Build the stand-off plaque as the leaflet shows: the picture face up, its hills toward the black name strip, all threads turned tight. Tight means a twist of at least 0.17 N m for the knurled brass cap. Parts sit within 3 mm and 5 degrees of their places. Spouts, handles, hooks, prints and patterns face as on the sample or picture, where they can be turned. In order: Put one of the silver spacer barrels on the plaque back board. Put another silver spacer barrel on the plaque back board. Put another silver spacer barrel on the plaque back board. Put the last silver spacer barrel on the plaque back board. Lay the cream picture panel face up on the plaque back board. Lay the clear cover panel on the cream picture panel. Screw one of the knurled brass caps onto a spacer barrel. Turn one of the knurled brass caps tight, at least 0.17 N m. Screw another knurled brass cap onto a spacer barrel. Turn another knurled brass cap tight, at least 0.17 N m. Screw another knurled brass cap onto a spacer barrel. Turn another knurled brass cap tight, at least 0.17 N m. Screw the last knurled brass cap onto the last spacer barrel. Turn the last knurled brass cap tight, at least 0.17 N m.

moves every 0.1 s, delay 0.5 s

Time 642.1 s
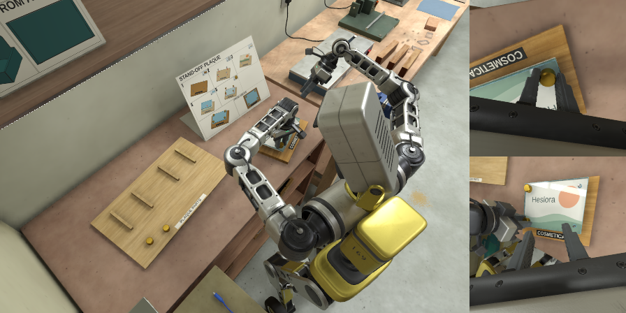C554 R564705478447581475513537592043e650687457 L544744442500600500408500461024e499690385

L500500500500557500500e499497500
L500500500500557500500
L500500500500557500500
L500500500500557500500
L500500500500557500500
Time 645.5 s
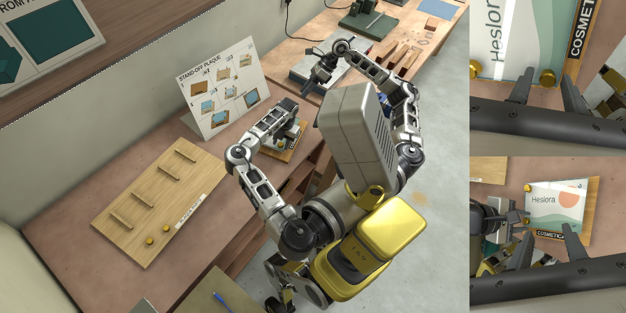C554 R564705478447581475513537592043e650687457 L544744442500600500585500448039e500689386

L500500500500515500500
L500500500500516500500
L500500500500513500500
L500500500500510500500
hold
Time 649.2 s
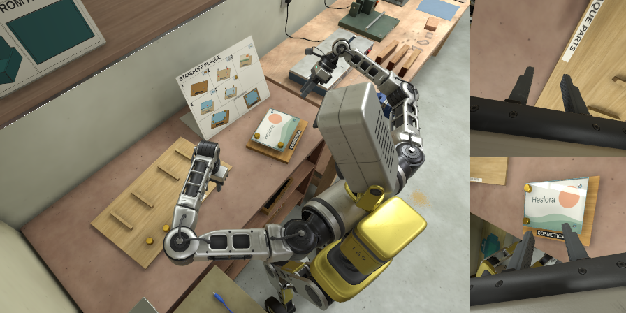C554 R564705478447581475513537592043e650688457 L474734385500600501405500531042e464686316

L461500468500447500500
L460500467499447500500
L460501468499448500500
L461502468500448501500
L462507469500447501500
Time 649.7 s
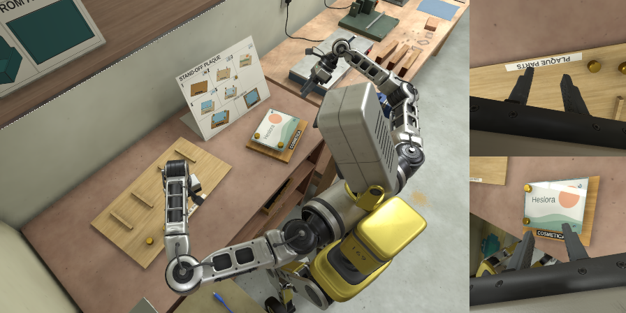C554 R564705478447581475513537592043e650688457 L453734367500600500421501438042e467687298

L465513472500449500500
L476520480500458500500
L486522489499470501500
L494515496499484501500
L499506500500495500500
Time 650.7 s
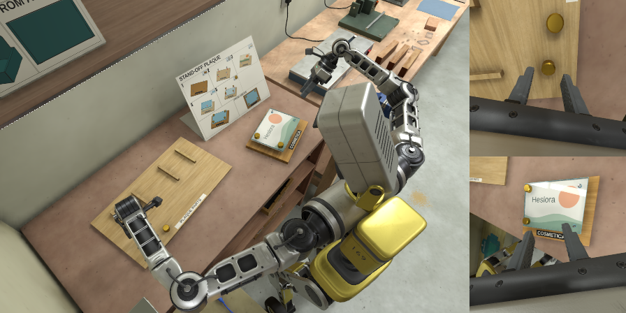C554 R564705478447581475513537592043e650688457 L423743342500600500560500420042e471689288

L501517500
L501511499
hold
L500500500
L500499500500500500489
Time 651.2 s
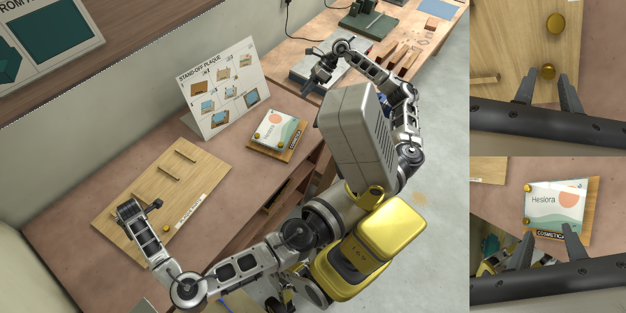C554 R564705478447581475513537592043e650688457 L423748342500600500560500420033e471690288

hold
hold
hold
hold
hold
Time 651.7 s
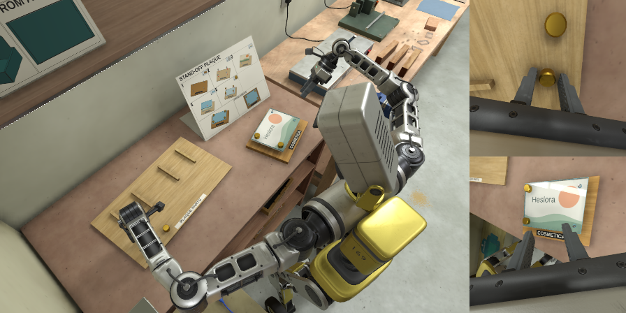C554 R564705478447581475513537592043e650688457 L423752342500600500560500420033e471690288

L500489500
L500476500
L500465501
L500461501
L500466500
L500474500
L500486500
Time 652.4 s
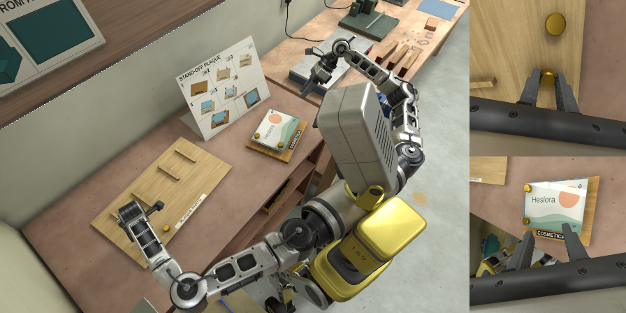C554 R563705478447581475513537592043e650688457 L423748342500600500560500420024e471690288

hold
hold
hold
L500500500
B500500499
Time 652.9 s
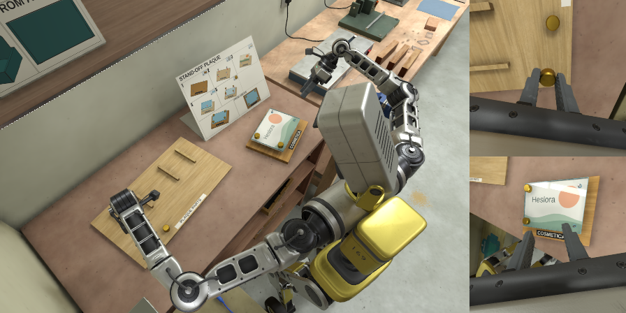C554 R564705478447581475513537592043e650688457 L423732342500600500560500420024e471688289

B500500492
B500500479
L500500501 B500500465
R502500501 B500500451
L500500501500501500500 B500500440
L501499501 B500500432
L501499501 B500500428
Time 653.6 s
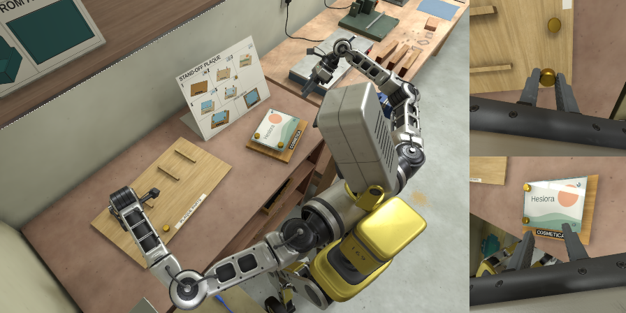C554 R566705478447581476515537592043e651688457 L423731345500600500559500419024e470688290

B500500427
B500500428
L500500500 B500500433
B500500441
B500500452
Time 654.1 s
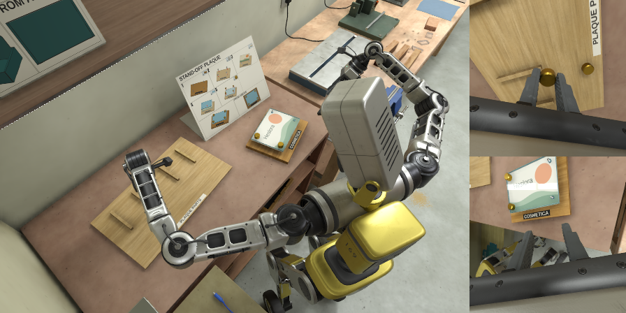C554 R594705481443581488533537587043e671688443 L427731380500600500540500409024e462688314

L499500499 B500500465
B500500480
R499500500 L499500498
R498500500 L499500498
hold
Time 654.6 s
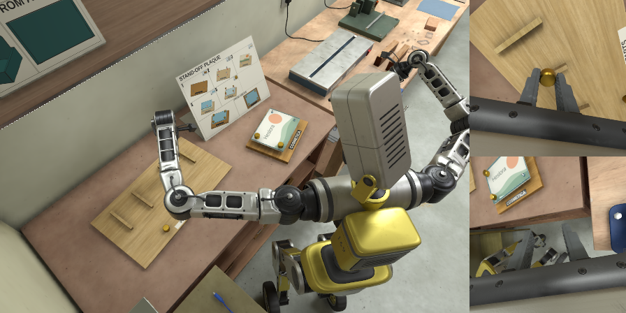C554 R628705476441581502554537576043e694688419 L441731419500600500517500401024e459688347

hold
hold
L515500511500497500500
L531500522500494500500
L542500529500491500500
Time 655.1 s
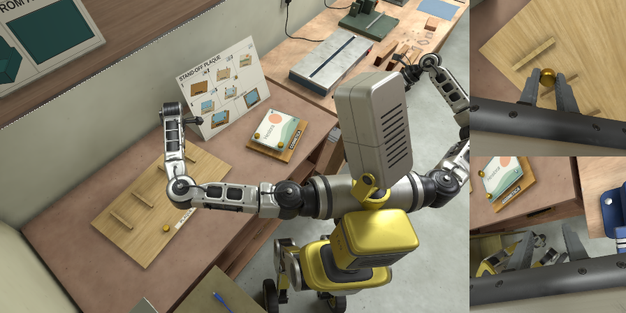C554 R634705473442581505557537573043e699688412 L445731425500600500512500401024e460688356

L545499531500490500500
L546499532500489500500
L547500532500488500500
L547500532500488500500
L546500532500489500500e515497536
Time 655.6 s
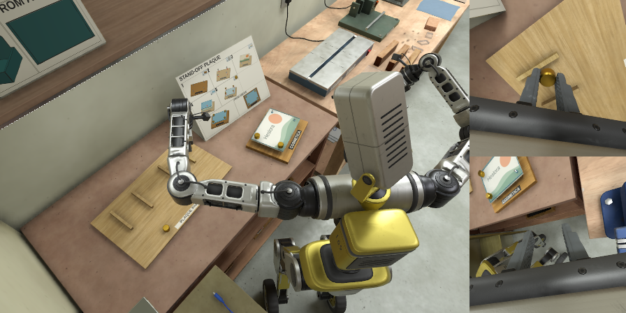C554 R634705473442581505557537573043e699688412 L453732431500600500518500402024e460688359

L546500532500489500500e517496535
L546500532501488500500e520498537
L546500532501488500500e523498536
L546499532500489500500
L546499532500489500500
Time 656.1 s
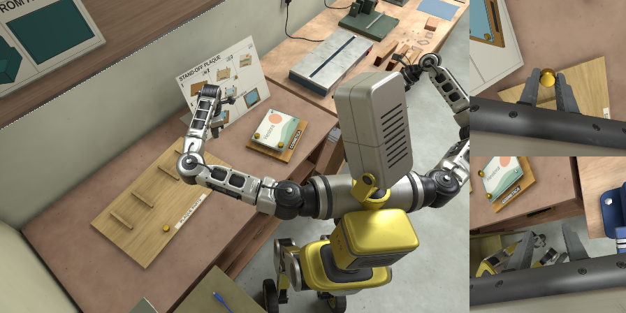C554 R634705473442581505557537573043e699688412 L478731449500600500538500407024e464688377

L546500532500489500500
L546500531501488500500
L546500531501488500500
L546500532501489500500
L545500532500489500500
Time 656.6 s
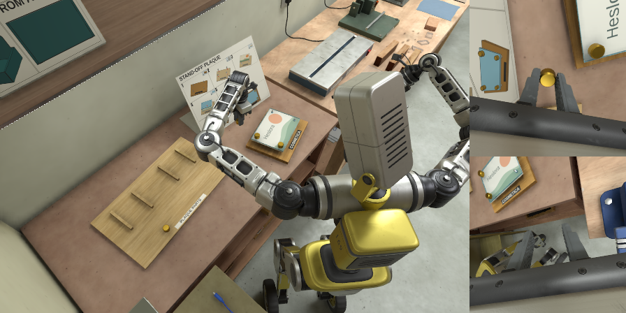C554 R634706473442581505557537573043e699688412 L500731464500600500555500416024e476687397

L541499528500491500500
L534499523501494500500
L520499514501497500500
hold
hold
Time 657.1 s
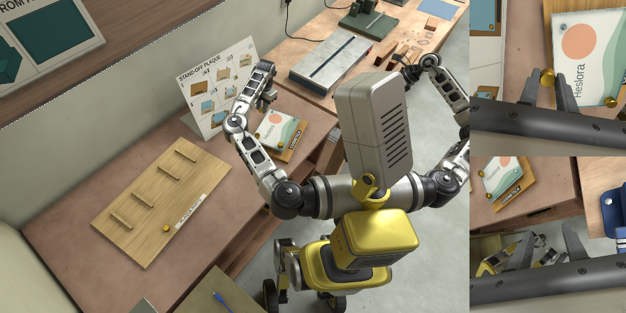C554 R634705473442581505557537573043e699688412 L527732483500600500573500431024e497686416

hold
hold
hold
L500508500500497500500
L499515500500493500500e497504499
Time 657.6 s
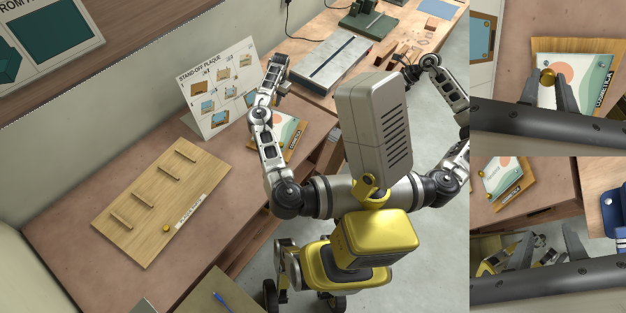C554 R634705473442581505557537573043e699688412 L539731491500600500578500438024e518685423

L499519501500492500500
L499516501500492500500
L500513500500495500500
L500509500
L500507500
L500506500
